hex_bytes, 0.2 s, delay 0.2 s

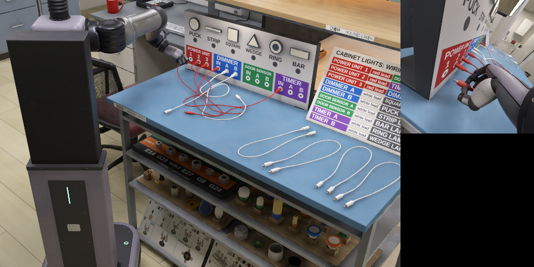R -66 894 2073, 38 88 27, 77 -14 -62, 1, tips 15 29 90, 16 47 91, 6 38 53, -8 36 47. Base. Camera 1796, 1 52 85, 100 -1 0

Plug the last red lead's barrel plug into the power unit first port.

7FA809805800800800FFF800800800800800800800800800800800800800800800
